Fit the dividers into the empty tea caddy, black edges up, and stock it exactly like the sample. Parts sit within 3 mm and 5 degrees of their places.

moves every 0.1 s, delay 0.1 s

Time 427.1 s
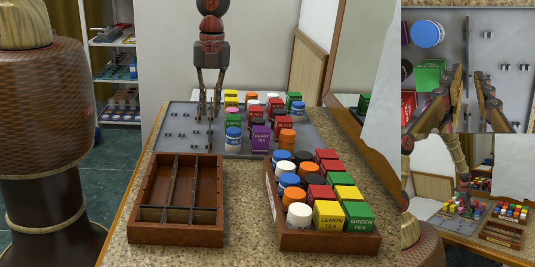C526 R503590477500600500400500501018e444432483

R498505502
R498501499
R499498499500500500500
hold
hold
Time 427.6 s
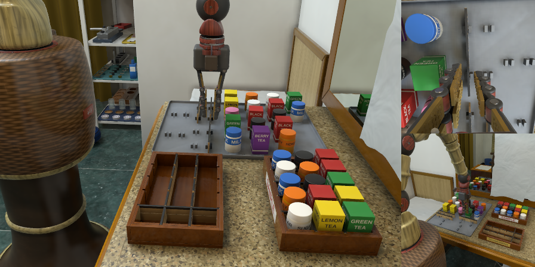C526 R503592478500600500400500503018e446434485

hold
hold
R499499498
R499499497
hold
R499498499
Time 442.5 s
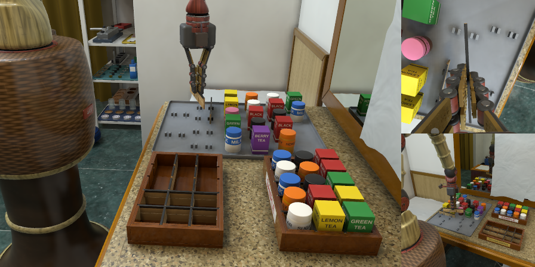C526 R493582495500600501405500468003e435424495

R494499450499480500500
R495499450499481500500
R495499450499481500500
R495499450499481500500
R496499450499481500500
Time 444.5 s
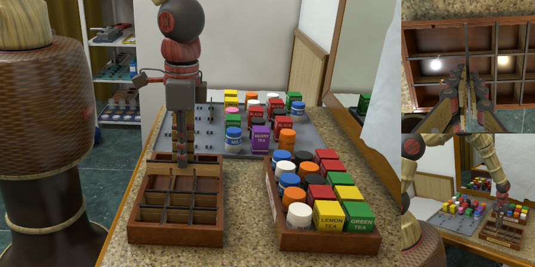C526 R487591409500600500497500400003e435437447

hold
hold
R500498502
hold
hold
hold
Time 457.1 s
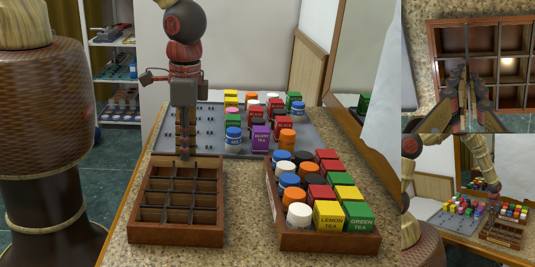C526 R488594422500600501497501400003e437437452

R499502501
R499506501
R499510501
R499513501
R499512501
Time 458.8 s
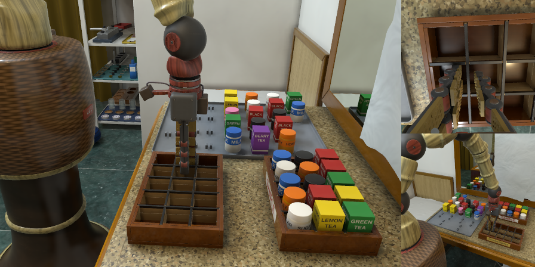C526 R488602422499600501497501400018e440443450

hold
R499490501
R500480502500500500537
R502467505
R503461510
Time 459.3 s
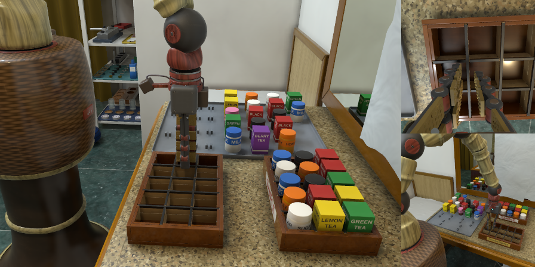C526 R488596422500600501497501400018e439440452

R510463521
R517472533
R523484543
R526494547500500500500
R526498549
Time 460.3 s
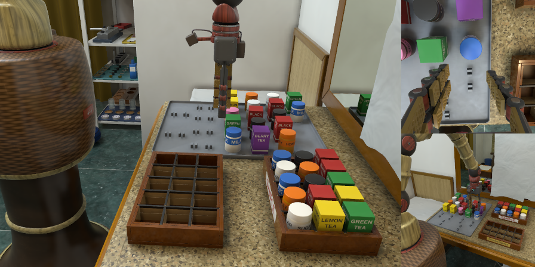C526 R511582464499600499497499400055e443432477

R526499548
R527499548
R526499548
R526498548
R526498547
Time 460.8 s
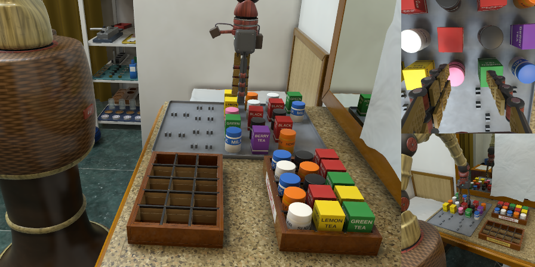C526 R525582491499600499497499400055e451436491

R525499545
R521503539
R517505531
R510507518
R504507508
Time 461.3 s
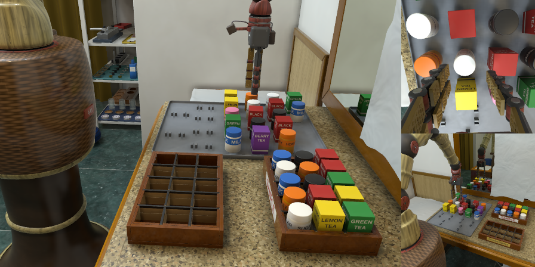C526 R537584513499600499497499400055e458444503

R500503502
hold
hold
hold
hold
R499499497
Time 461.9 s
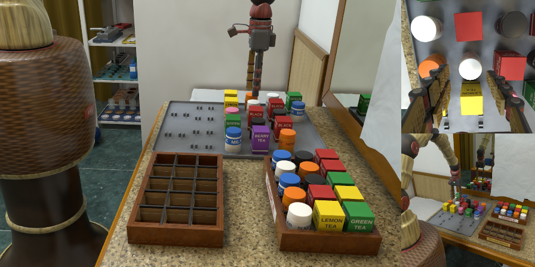C526 R538586514500600500497500400055e459446504

hold
R498498498
hold
hold
R499505499
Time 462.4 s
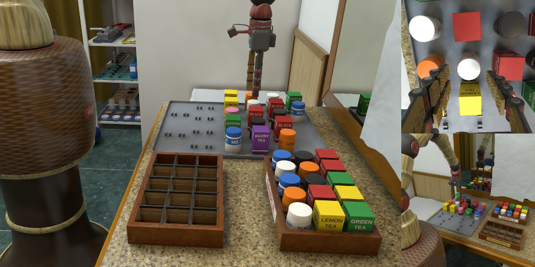C526 R538586513500600500497500400055e459446504

R499512498
R499519498
R499519499500500499482
R498515499
R498509499
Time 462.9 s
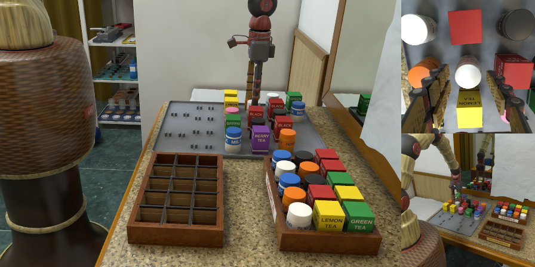C526 R538595513500600500497500400055e462451504

R499503499
hold
hold
hold
hold
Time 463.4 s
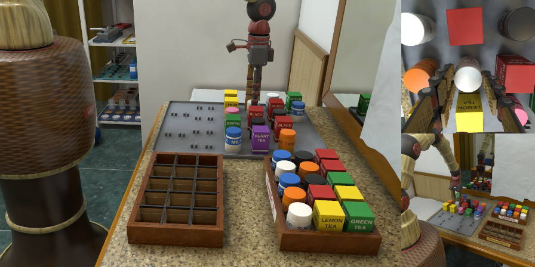C526 R538597513500600500497500400040e463452504

hold
R499498500500500500496
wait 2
R499498499
R499497499
R498490499
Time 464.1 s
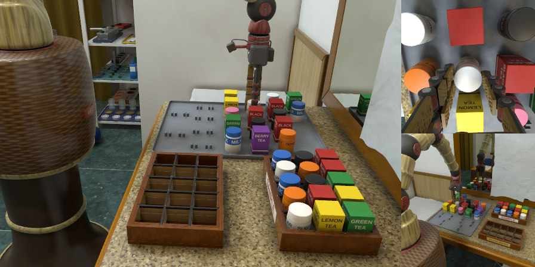C526 R538597513500600500497500400040e463452504

R498480499
R498467498
R496458495
R492457485
R486463474
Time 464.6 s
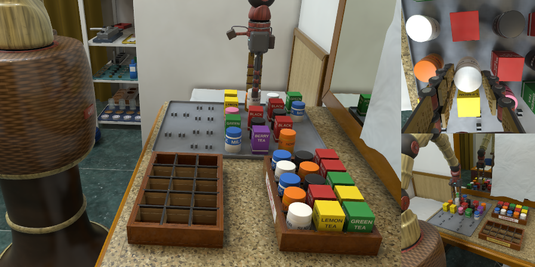C526 R537585512501600500497500400039e458444503

R481476461
R477487452
R474496448
R474497448
R474498448
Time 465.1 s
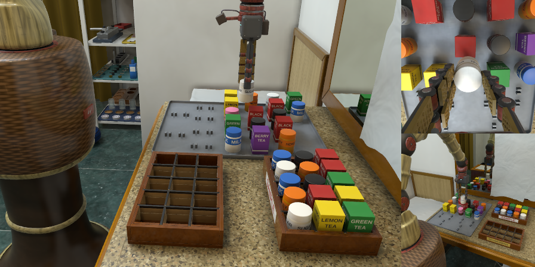C526 R527574491501600501497501400039e448433492

R474498449
R474499449
R474499448
R474499447
R474498448
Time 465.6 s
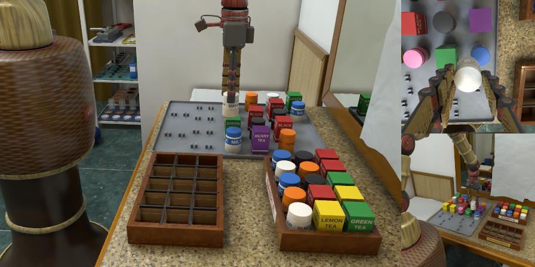C526 R514574463501600501497501400039e441429478

R474498448
R474498449
R475498449
R475498448
R475499448
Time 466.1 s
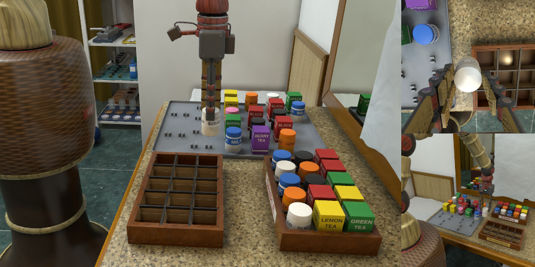C526 R499574432500600501497501400039e433427461

R475499449
R475498449
R475498449
R475498450
R475499450
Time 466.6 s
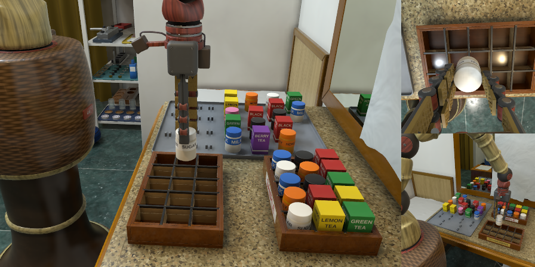C526 R487574407500600501497501400039e428428450

R476501450
R477506453
R481515464499500501500
R487522477
R494520489
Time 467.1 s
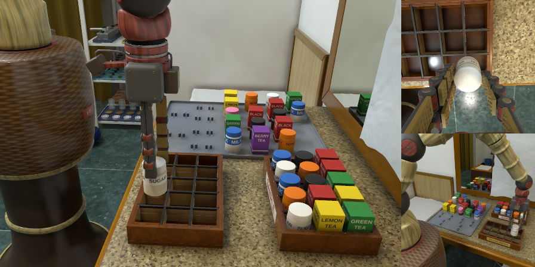C526 R475578381500600502497502400039e424434436

R498513497
R500504501
hold
R499498501
hold
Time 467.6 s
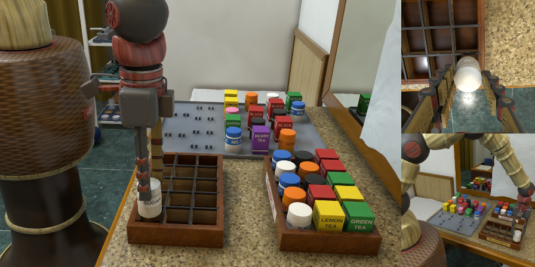C526 R474585378499600500497500400039e425439432

hold
hold
R500498503
hold
hold
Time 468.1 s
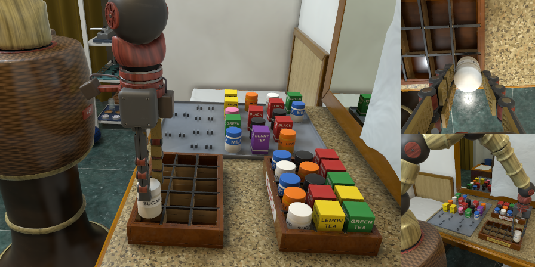C526 R474585378499600501497500400039e425439432

hold
R499504502
R498510502
R498518502500500501500
R499520501
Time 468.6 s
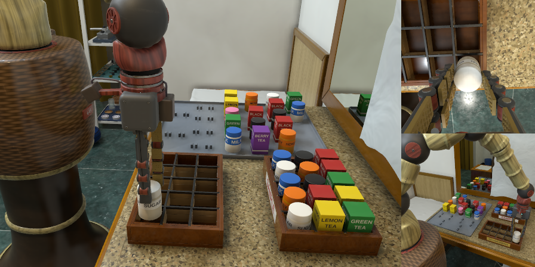C526 R473588379499600501497501400039e426440432

R500517501
R500509501
R499502501
hold
hold
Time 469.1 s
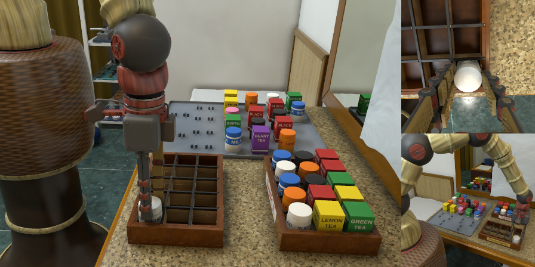C526 R474595378499600500497500400039e428445429

hold
R499500501500500500515
hold
hold
hold
hold
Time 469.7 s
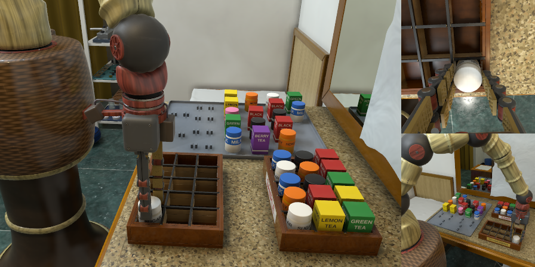C526 R473596379499600500497500400043e428446429

hold
R499497501
hold
hold
hold
R499490501
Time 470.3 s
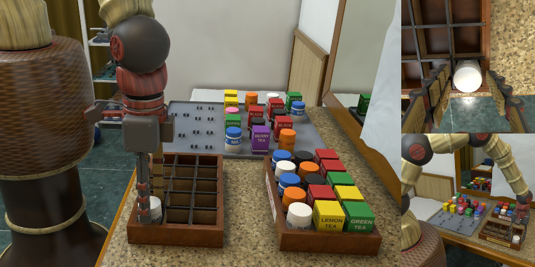C526 R473596378499600500497500400055e428446429

R500481503
R502472508
R505469517
R510475532
R515485545
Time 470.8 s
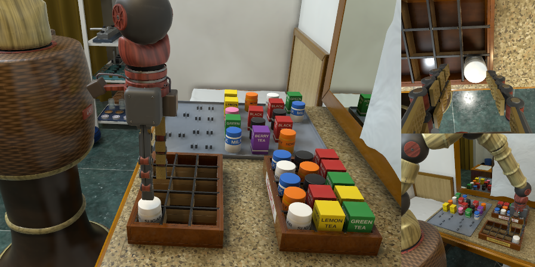C526 R475584383499600500497500400055e426439434

R517493552
R518497552
R517499552
R517498552
R517498552
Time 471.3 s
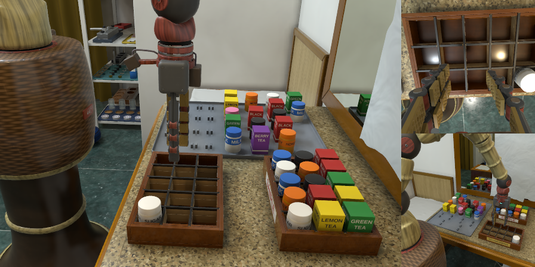C526 R486582413499600500497499400055e431431452

R517499553
R517499553501500499500
R517498553
R517498552
R518498552
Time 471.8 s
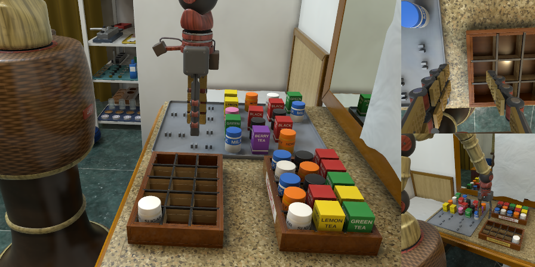C526 R494582439499600499497499400055e435429464

R518499552
R518499552
R517499552
R517498552
R518498551
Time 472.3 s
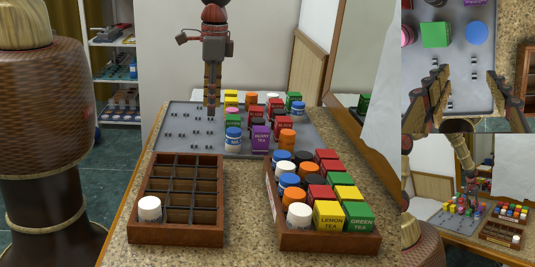C526 R505582470499600499497499400055e441430482

R518498551
R518499551501500499500
R518499551
R518499551
R517499549
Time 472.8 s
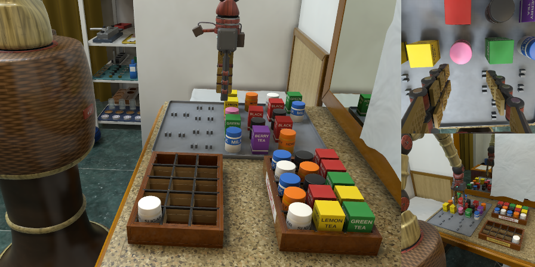C526 R514582496500600499497499400055e445432493

R514502542
R512505532
R506508519
R503507509
R500503502
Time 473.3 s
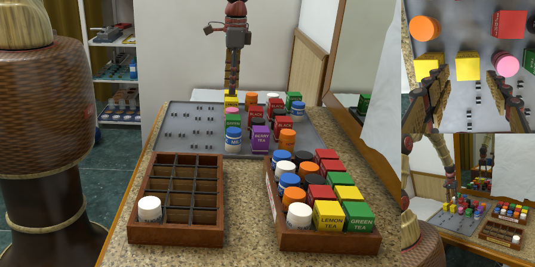C526 R520586514500600499497499400055e450437504

hold
hold
hold
R499499500
hold
R499499499
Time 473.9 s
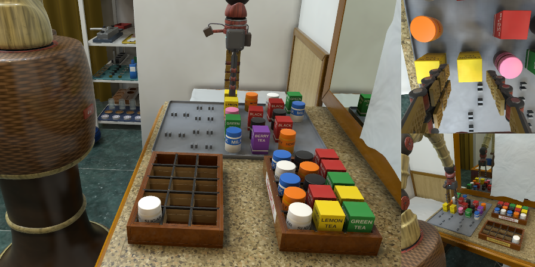C526 R520586515500600500497500400055e450438505

R499499498
hold
hold
hold
R498504498
